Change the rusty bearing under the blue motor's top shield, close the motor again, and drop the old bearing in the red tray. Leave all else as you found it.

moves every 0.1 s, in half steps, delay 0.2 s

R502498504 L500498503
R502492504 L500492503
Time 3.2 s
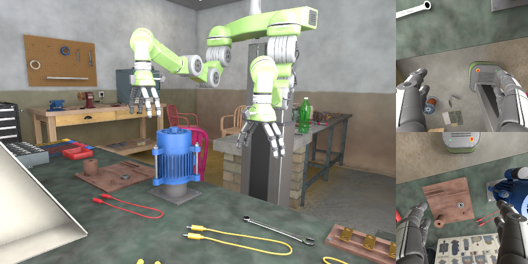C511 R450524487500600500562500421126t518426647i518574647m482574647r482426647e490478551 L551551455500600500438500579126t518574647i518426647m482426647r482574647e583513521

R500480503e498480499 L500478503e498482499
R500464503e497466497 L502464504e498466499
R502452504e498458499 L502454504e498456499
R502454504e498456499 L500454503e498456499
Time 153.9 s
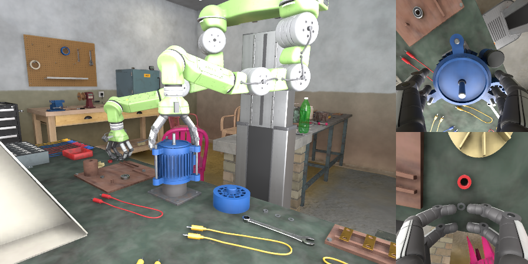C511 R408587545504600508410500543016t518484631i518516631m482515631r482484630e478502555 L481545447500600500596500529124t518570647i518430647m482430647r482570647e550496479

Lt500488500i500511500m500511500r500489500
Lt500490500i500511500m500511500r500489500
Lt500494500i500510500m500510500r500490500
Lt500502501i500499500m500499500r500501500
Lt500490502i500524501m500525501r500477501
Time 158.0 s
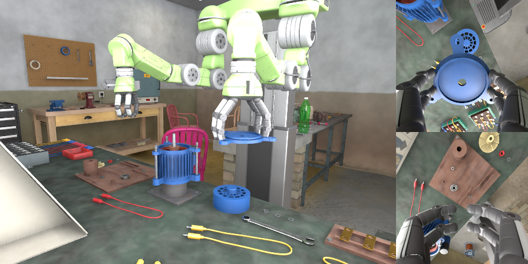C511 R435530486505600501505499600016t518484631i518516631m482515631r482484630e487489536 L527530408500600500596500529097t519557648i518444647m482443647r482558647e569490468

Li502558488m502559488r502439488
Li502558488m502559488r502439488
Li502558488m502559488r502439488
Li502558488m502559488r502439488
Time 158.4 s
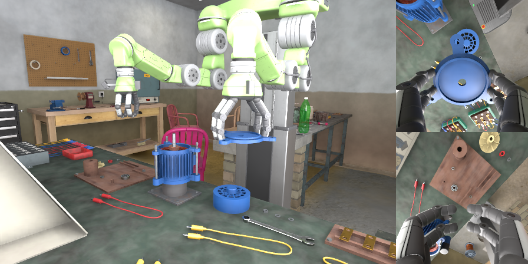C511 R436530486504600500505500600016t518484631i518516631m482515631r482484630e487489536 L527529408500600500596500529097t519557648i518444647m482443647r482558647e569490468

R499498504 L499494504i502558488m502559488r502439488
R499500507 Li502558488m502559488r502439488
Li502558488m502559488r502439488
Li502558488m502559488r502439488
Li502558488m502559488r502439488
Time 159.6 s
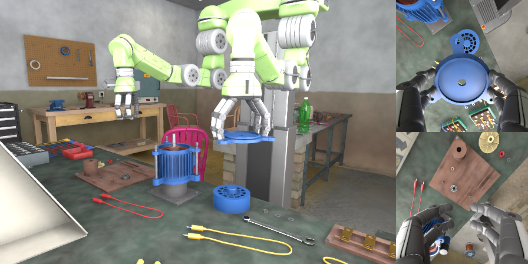C511 R435530486504600500505500600043t518471641i518529642m482529641r482471642e487489537 L526529408500600500596500529097t519557648i518444647m482443647r482558647e569490468

Rr500487498 Li502558488m502559488r502439488
Li502558488m502559488r502439488
Li503558488m503559488r503439488
R504496501500502500500t500510500i500494500m500494500r500506500 Li503558488m503559488r503439488
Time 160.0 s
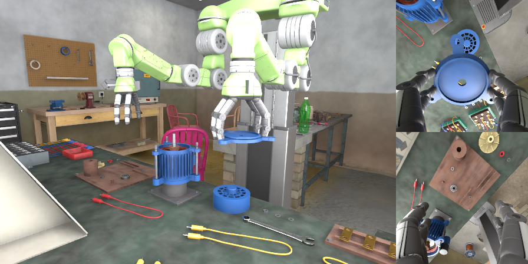C511 R435530486504600500505500600126t518428647i518573647m482573647r482427647e487489537 L526529408500600500596500529097t519557648i518444647m482443647r482558647e569490468

R507496498500506500500t500514500i500489500m500488500r500511500 Li503558488m503559488r503439488
R516496490500512500500i500489500m500489500r500511500 Li503558488m503559488r503439488
R527496481500520500500t500507499i500490499m500489499r500510499 Li503558488m503559488r503439488
R538496472499526502500t500505499i500490499m500489499r500510499 Li503558488m503559488r503439488
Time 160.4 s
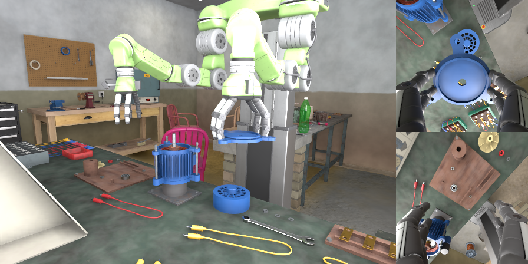C511 R436530486504600500507500600117t518435647i518568647m482568647r482432648e488489537 L526529408500600500596500529097t519557648i518444647m482443647r482558647e569490468

R546496466499530502500t500504500i500489500m500489500r500510500 Li503558488m503559488r503439488
R550498464500532500500t500505500i500488500m500488500r500511500 Li503558488m503559488r503439488
R551498462500534500500t500506500i500488500m500487500r500512500e516498485 Li503558488m503559488r503439488e495506496
R550498461502534501500t500507500i500488500m500488500r500511500 Li503558488m503559488r503439488
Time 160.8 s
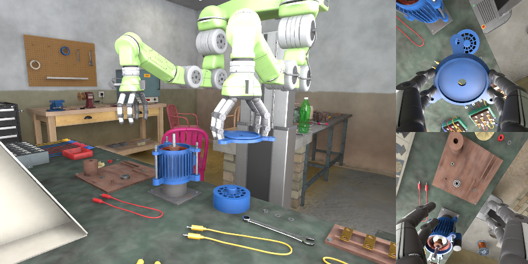C511 R442529481503600499522500598098t518443646i518557647m482556646r482443647e490491535 L526529408500600500596500529097t519557648i518444647m482443647r482558647e569490468

R550498461500532500500t500508500i500488500m500488500r500511500 Li503558488m503559488r503439488
R548498463499532502500t500508500i500488500m500488500r500512500e514500483 Li503558488m503559488r503439488
R548498463499534502500t500509500i500488500m500488500r500512500e514494483 Li503558488m503559488r503439488
R550498464500534500500t500509500i500488500m500488500r500512500e514496481 Li503558488m503559488r503439488
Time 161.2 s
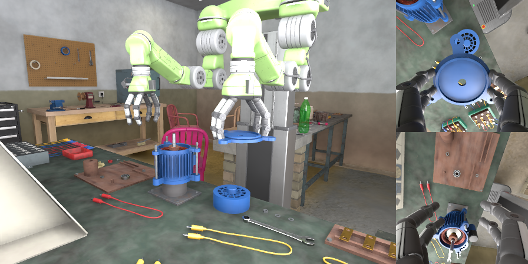C511 R454529471502600499549500587074t518451646i518541647m482540647r482457647e494492531 L526529408500600500596500529097t519557648i518444647m482443647r482558647e569491468

R550498464500534500500t500510500i500488500m500489500r500512500e513496476 Li503558488m503559488r503439488
R550498461500534500500t500512500i500495500m500495500r500506500e513494476 Li503558488m503559488r503439488
R550498461500534500500t500512500i500495500m500496500r500506500e512494474 Li503558488m503559488r503439488
R548500463500534500500t500512500e512494474 Li503558488m503559488r503439488
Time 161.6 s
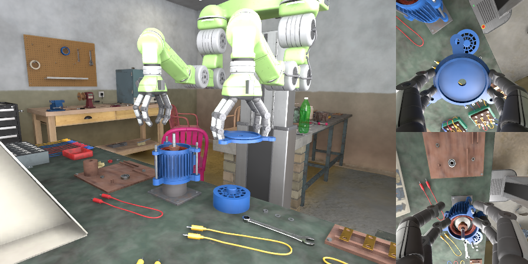C511 R464529462501600499569500572049t518462646i518528647m482527647r482471647e498491528 L526529408500600500596500529097t519557648i518444647m482443647r482558647e569491468

R548500463500534500500t500501500i500493499m500494499r500507499e512496474 Li503558488m503559488r503439488
R547504464499534502500t500501500i500499500m500499500r500501500e515502473 Li503558488m503559488r503439488
R543516469500538500500t500501500i500499500m500499500r500502500 Li503558488m503559488r503439488
R531536479500532500500t500506499i500495499m500495499r500505499 Li503558488m503559488r503439488
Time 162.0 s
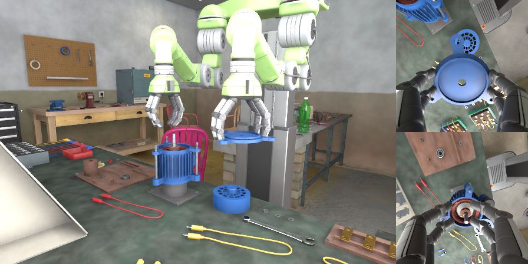C511 R475529453500600500585500552031t518475646i518522647m482523646r482477647e501489522 L526529408500600500596500529097t519557648i518444647m482443647r482558647e569491468

R515560492t500501500i500501500m500501500r500499500 Li503558488m503559488r503439488
R503568503t500501500 Li503558488m503559488r503439488
R499556504 Li503558488m503559488r503439488
R499536504 Li503558488m503559488r503438488
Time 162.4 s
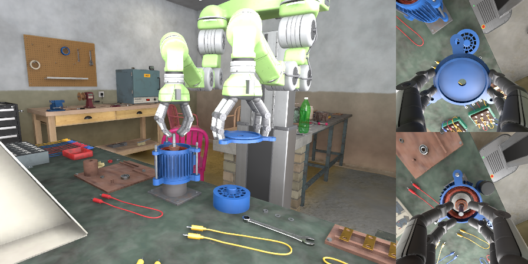C511 R481538447500600501594500533026t518477646i518519646m482519646r482481646e503495519 L526529408500600500596500529097t519557648i518444647m482443647r482558647e569491468

R499518504 Li503558488m503559488r503438488
R499506504 Li503558488m503559488r503438488
Li503558488m503559488r503438487
Li503559488m503559488r503438487
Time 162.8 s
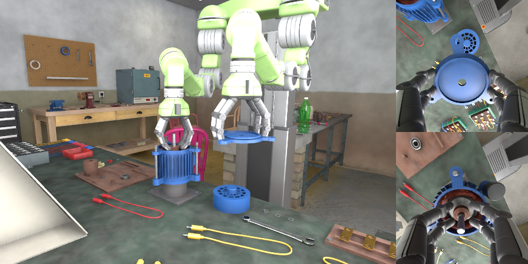C511 R481547447500600500594500534029t518477646i518522646m482522646r482478647e503500520 L526529408500600500596500529097t519557648i518444647m482443647r482558647e569491468

Li504559488m504559488r503438487
Li504559488m504559488r504439488
Li504559488m504559488r504439488
Li504558488m504559488r504438488
Li504558488m504559488r504438487
Li504558488m504559488r504438487
Li504558488m504559488r504438487
Lt498463497i504558488m504559488r504439488
Rt500504500i500496500m500496500r500505500 Li504558488m504559488r504439488
R500500503 Li504558488m504559488r504438487
Rt500504500i500496500r500505500 Li504558488m504559488r504438487
R500498503t500504500i500496500m500496500r500505500 Li504558488m504559488r504438487
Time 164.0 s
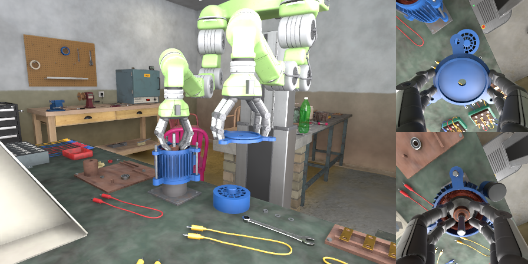C511 R481547447500600500594500534026t518479646i518521646m482521646r482479647e503501520 L526529408500600500596500529097t518557648i518444647m482443647r482558647e569491468

Rt500504500i500496500m500496500r500505500 Li504558488m504559488r504439488
Rt500504500i500496500m500496500r500505500 Li504558488m504559488r504439488
Rt500504500i500496500m500496500r500505500 Li504558488m504559488r504438487
Rt500504500i500496500m500496500r500500499 Li504558488m504559488r504438487
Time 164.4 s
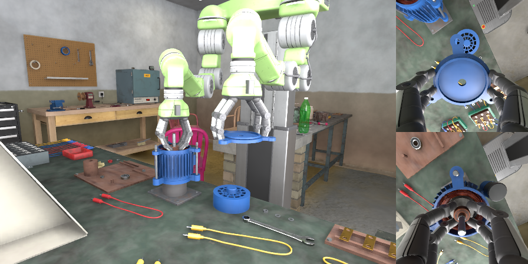C511 R481547447500600500594500534016t518484646i518516646m482516646r482485647e503501520 L526529408500600500596500529097t518557648i518444647m482443647r482558647e569491468

Rt500504500i500495500m500501500r500500499 Li504558488m504559488r504438487
Rt500502499i500495498m500495498r500507497 Li504558488m504559488r504438488
Rt500509496i500485494m500485494r500519493 Li504558488m504559488r504438488
Rt500513494i500480490m500479491r500524490 Li504558488m504559488r504438487
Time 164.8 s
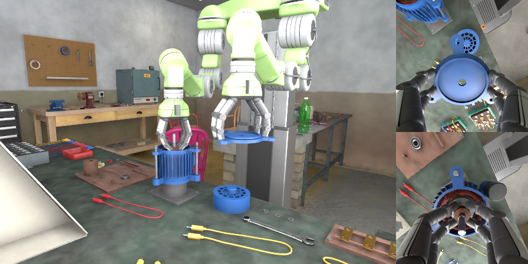C511 R481547447500600500594500534010t518487647i518513647m482515647r482485647e503501520 L526529408500600500596500529097t518557648i518444647m482443647r482558647e569491468

Rt500513494m500480491 Li504558488m504559488r504438487
Rt500511495r500521490 Li504559488m504559488r504438487
Li504559488m504559488r504438488
Ri500484492 Li504558488m504559488r504438488
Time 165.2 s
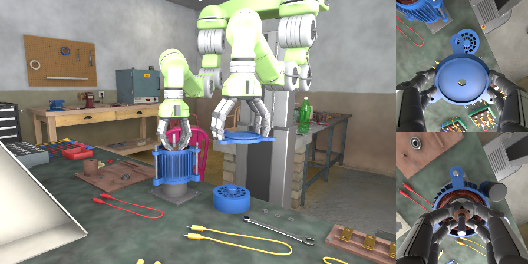C511 R481547447500600500594500534002t519492644i518509645m482512646r482488646e503501520 L526529408500600500596500529097t518557648i518444647m482443647r482558647e569491468

Li504558488m504559488r504438488
Li504559488m504559488r504438487
Li504559488m504559488r504438487
Li504559488m504559488r504438487
Li504559488m504559488r504438488
R500494503 Li504559488m504559488r504438488
Li504559488m504559488r504438488
Li504559488m504559488r504438487
Rt499509495i500481490m500479489r500524488 Li504559488m504559488r504437487
Rt499510494i500478488m500476487r500526486 Li504559488m504559488r504438487
Rt499512493i500476486m500474486r500529484 Li504559487m504559487r504438487
Li504559488m504559488r504438488
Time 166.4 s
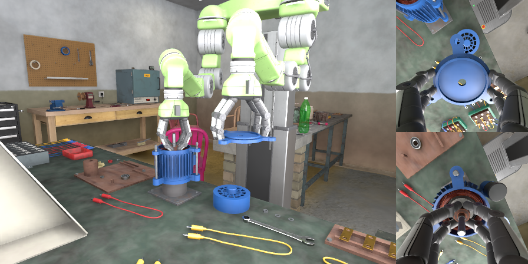C511 R481547447500600500594500534000t519493644i518509645m482512646r482488646e503501520 L526529408500600500596500529097t518557648i518444647m482443647r482558647e569491468

R500490503 Li504559488m504559488r504438488
R500486503i500479488 Li504558488m504559488r504438488
R500480503 Li504559488m504559488r504438487
R500476506 Li504559488m504559488r504437487
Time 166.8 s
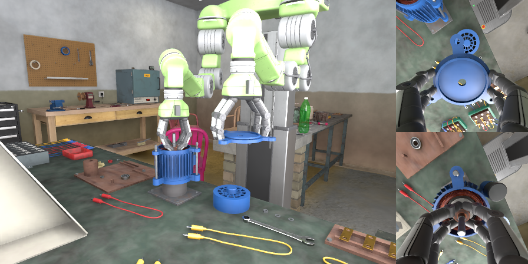C511 R481547447500600500594500534000t520495643i518507644m482512645r482488646e503501520 L526529408500600500596500529097t518557648i518444647m482443647r482558647e569491468

R502472504 Li504559488m504559488r504438487
R500458503 Li504559487m504559487r504438487
R502450504 Li504559488m504559488r504438488
R500454506 Li504559488m504559488r504438488
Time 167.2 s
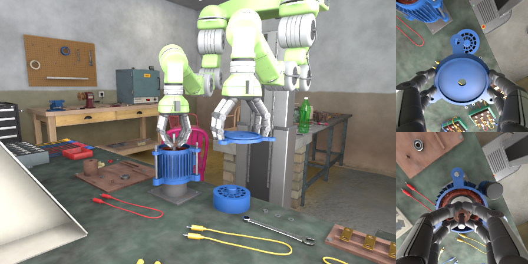C511 R481543447500600500594500534000t520495643i518507644m482512645r482488646e503499520 L526529408500600500596500529097t518557648i518444647m482443647r482558647e569491468

R500460503 Li504558488m504559488r504438488
R500472503 Li504559488m504559488r504438487
R502482504 Li504559488m504559488r504437487
Li504559488m504559488r504438487
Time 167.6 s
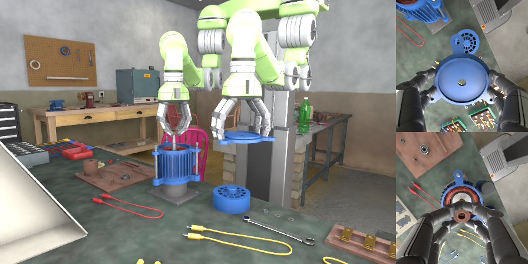C511 R481534447500600500594500534000t520495643i518507644m482512645r482488646e503493519 L526529408500600500596500529097t518557648i518444647m482443647r482558647e569491468

Li504559487m504559487r504438487
Li504559488m504559488r504438487
R500498503 Li504558488m504559488r504438487
Li504558488m504559488r504438488
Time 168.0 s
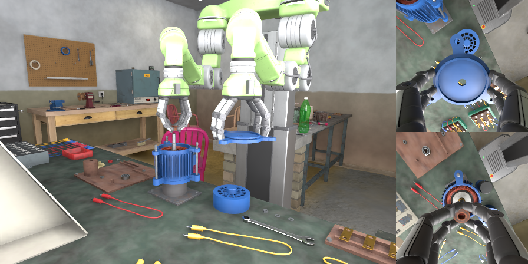C511 R481532447500600500594500534000t520495643i518507644m482512645r482488646e503491518 L526529408500600500596500529097t518557648i518444647m482443647r482558647e569491468

Li504558488m504559488r504438488
R500498506 Li504558488m504559488r504438487
R495494509500504500500 Li504559488m504559488r504437487
R487492515500510500500 Li505559488m504559488r504438487
R468492528500518500500e487494515 Li505559488m505559488r504438487
R448494545500526500500 Li505558488m505559488r505438487
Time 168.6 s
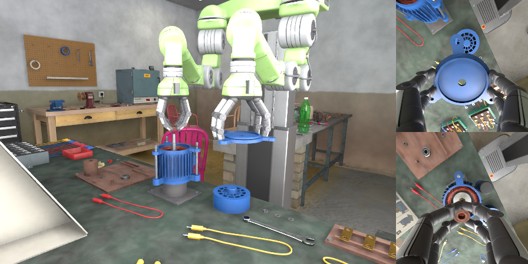C511 R480531448500600500595500532000t520495643i518507644m482512645r482488646e502491519 L526529408500600500596500529097t518557648i518444647m482443647r482558647e569491468

R433496559500534500500 Li505558488m505559488r505438487
R425498565500538500500 Li505558488m505559488r505438487
R421496566500540500500 Li505558488m505559488r505438487
R421498566502540501500 Li505558488m505559488r505438487
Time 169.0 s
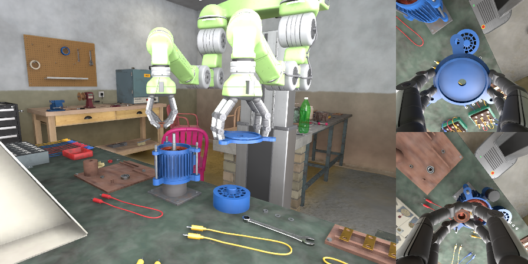C511 R468530457500600500599500511000t520495643i518507644m482512645r482488646e499491524 L526530408500600500596500529097t518557648i518444647m482443647r482558647e569491468

R421502564502540501500 Li505558488m505559488r505438487
R422506565500542500500 Li505558488m505559488r505438487
R422512565500544500500 Li505558488m505559488r505438487
R424520563502546501500 Li505558488m505559488r505438487
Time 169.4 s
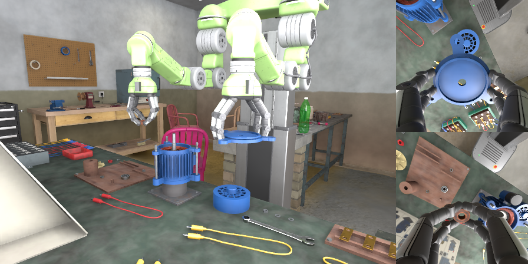C511 R451531471500600500598500480000t520495643i518507644m482512645r482488646e494492530 L526529408500600500596500529097t518557648i518444647m482443647r482558647e569491468

R428532562502550501500 Li505558488m505559488r505438487
R430544559502552501500 Li505558488m505559488r505438487
R438558552500554503500e480524517 Li505558488m505559488r505438487e497500497
R448570545500554503500e487526518 Lt498464497i505558488m505559488r505438487
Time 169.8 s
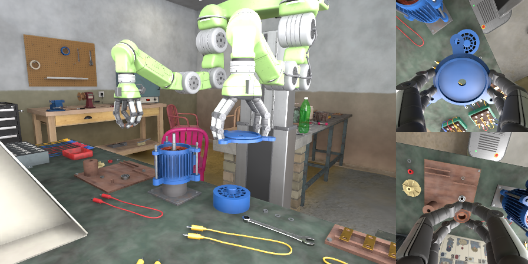C511 R434537485501600500584499446000t520495643i518507644m482512645r482488646e488497535 L526529408500600500596500529097t518557648i518444647m482443647r482558647e569491468

R461582535499554502500 Li505558488m505559488r505438487
R472590526499552502500 Li505558488m505559488r505438487
R483594517500548503500 Li505558488m505559488r505438487
R492598509502542501500 Li505558488m505559488r505438487
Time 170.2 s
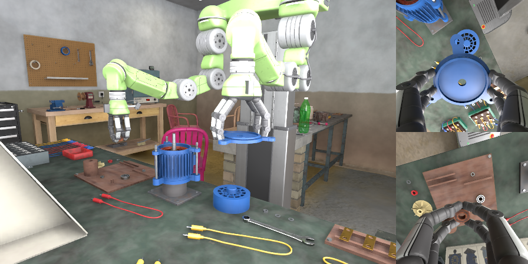C511 R423553493501600500556500417000t520495643i518507644m482512645r482488646e484504539 L526529408500600500596500529097t518557648i518444647m482443647r482558647e569492468

R499590504499526502500 Li505558488m505559488r505438487
R502576501 Li505558488m505559488r505438487
R504558501 Li505558488m505559488r505438487
R503540500 Li505558488m505559488r505438487
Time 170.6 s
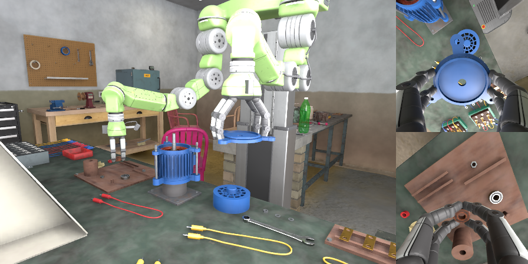C511 R421574495501600500533500406000t520495643i518507644m482512645r482488646e484514540 L526529408500600500596500529097t518557648i518444647m482443647r482558647e569491468

R504522501 Li505558488m505559488r505438487
R503510503 Li505558488m505559488r505438487
R502502501 Li505558488m505559488r505438487
R502498501500500500500 Li505558488m505559488r505438487
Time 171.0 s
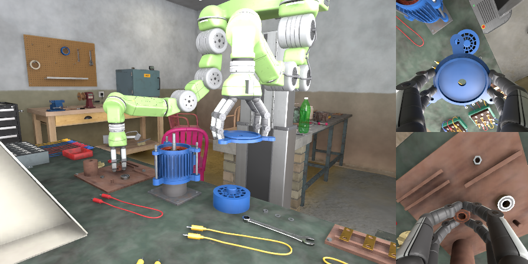C511 R421581495500600500533500406000t520495643i518507644m482512645r482488646e484517540 L526529408500600500596500529097t518557648i518444647m482443647r482558647e569491468

Li505558488m505559488r505438487
R502498501 Li505558488m505559488r505438487
Li505558488m505559488r505438487
Li505558488m505559488r505438487
R502500501t499510495r500528485 Li505558488m505559488r505438487
Rt499504498i500487493m500483491r500520490 Li505558488m505559488r505438487
Rt499492502i500503500m500498498r500503497 Li505558488m505559488r505438487
Rt499484504i500514503m500510501r500491500 Li505558488m505559488r505438487
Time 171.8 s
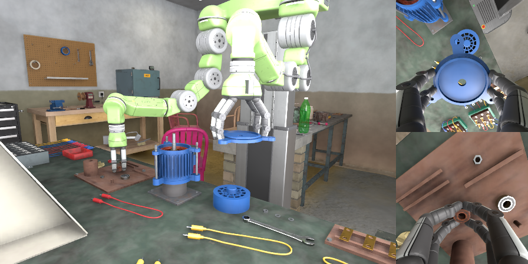C511 R421582495500600500533500406000t520495643i518507644m482511645r482488646e484517540 L526529408500600500596500529097t518557648i518444647m482443647r482558647e569491468

Rt499483504i500517503m500512502r500490501 Li505558488m505559488r505438487
R503496503t499485503i500517503m500512502r500490501 Li505558488m505559488r505438487
Rt500493501i500509501 Li505558488m505559488r505438487
R502496501t500499500i500502500m500502500r500498500 Li505558488m505559488r505438487
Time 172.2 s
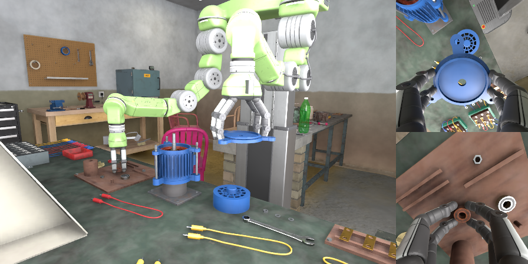C511 R421582495500600500533500406019t519482646i518516646m482518646r482482646e484517540 L526529408500600500596500529097t518557648i518444647m482443647r482558647e569491468

Rt500502500i500499500m500499500 Li505558488m505559488r505438487
Ri500498500r500501500 Li505558488m505559488r505438487
Rr500501500 Li505558488m505559488r505438487
Li505558488m505559488r505438487
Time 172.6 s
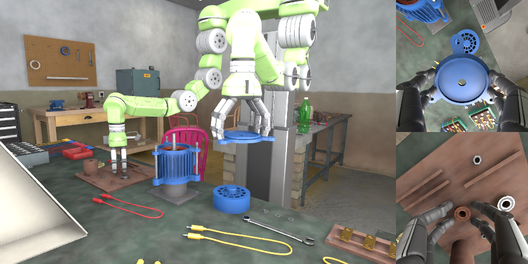C511 R421582495500600500533500406032t518476647i518524647m482524647r482476647e484517540 L526529408500600500596500529097t518557648i518444647m482443647r482558647e569491468

Li505558488m505559488r505438487
Li505558488m505559488r505438487
Li505558488m505559488r505438487
Li505558488m505559488r505438487
Li505558488m505559488r505438487
Li505558488m505559488r505438487
R502500501 Li505558488m505559488r505438487
Li505558488m505559488r505438487
Li505558488m505559488r505438487
Li505558488m505559488r505437487
Li505558488m505559488r505437487
R503496503 Li505558488m505559488r505437487
R503494503 Li505558488m505559488r505437487
R502484501 Li505558488m505559488r505437487
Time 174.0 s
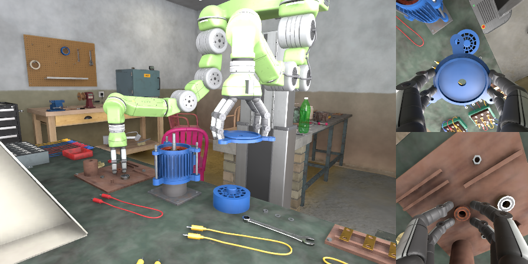C511 R421582495500600500533500406030t518477647i518523647m482523647r482477647e484517540 L526529408500600500596500529097t518557648i518444647m482443647r482558647e569491468

R502470501 Li505558488m505559488r505437487
R502448501500496500500 Li505558488m505559488r505437487
R503424500499488502500 Li505558488m505559488r505437487
R510414479497466503500 Li505558488m505559488r505437487
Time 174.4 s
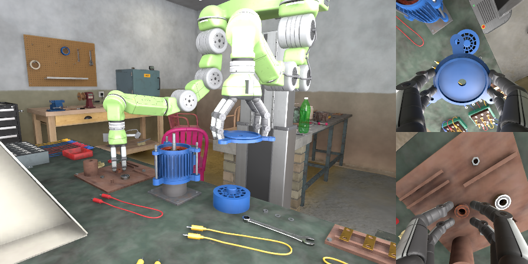C511 R421578495500600500533500406030t518477647i518523647m482523647r482477647e484516540 L526529408500600500596500529097t518557648i518444647m482443647r482558647e569491468

R524424452498438506500 Li505558488m505559488r505437487
R530442428496426507500 Li505558488m505559488r505437487
R534466418495432506500 Li505558488m505559488r505437487
R529484430495448503500 Li505558488m505559488r505437487
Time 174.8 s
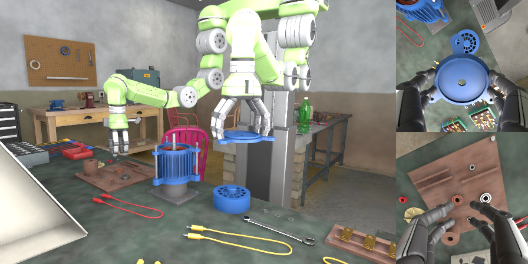C511 R423562489497600498557500418030t518477647i518523647m482523647r482477647e485512538 L526529408500600500596500529097t518557648i518444647m482443647r482558647e569491468

R519494453496466502500 Li505558488m505559488r505437487
R511498478497482500500 Li505558488m505559488r505437487
R504498493 Li505558488m505559488r505437487
R503498500499498502500 Li505558488m505559488r505437487
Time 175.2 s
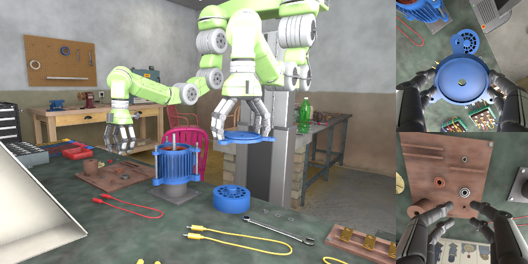C511 R429558474496600494584500446030t518477647i518523647m482523647r482477647e486509533 L526529408500600500596500529097t518557648i518444647m482443647r482558647e569491468

R503498503499500502500 Li505558488m505559488r505437487
Li505558488m505559488r505437487
Li505558488m505559488r505437487
Li505558488m505559488r505437487
